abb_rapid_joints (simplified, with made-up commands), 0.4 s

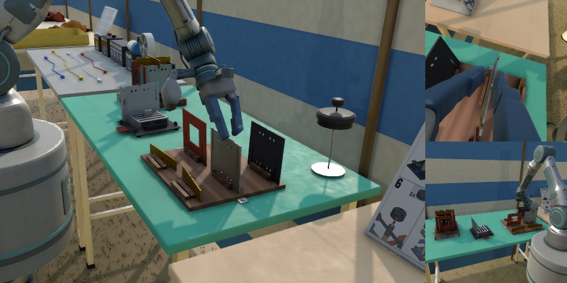R joints -10 34 115 120 -48 139, 546 -75 1000, 13 -63 -76, -99 -17 -3, 22. Torso joints 253. Camera 194 -995 1369, 30 88 -37, 95 -32 3
MoveAbsJ [-9.6,34.2,114.8,120.1,-48.1,139.1], v10, fine, tool0;
g_MoveTo 22.0;
Set_torso [252.5];

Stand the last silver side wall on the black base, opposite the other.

MoveAbsJ [-9.7,37.7,114.2,117.7,-46.7,142.6], v80, fine, tool0;
